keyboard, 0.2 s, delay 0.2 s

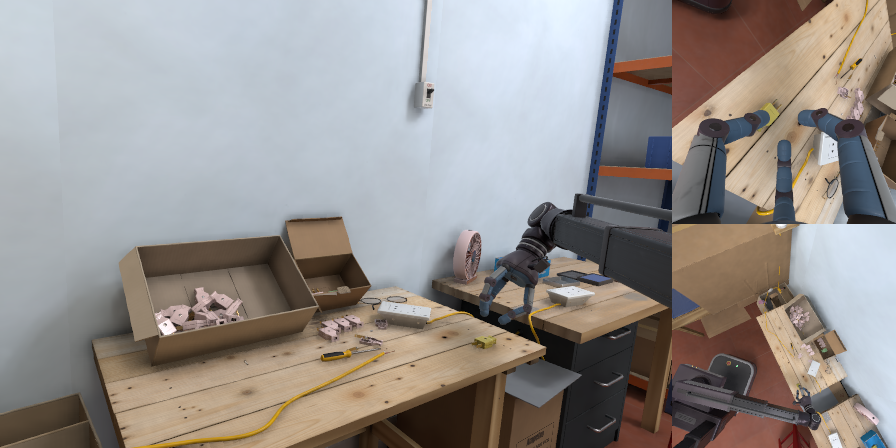R 351 317 896, -56 77 -31, -75 -32 57, 38, tips 0 -27 146, 23 13 147, -23 14 146. Camera 392, 1 16 99, 100 -5 0

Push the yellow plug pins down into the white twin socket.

> f20
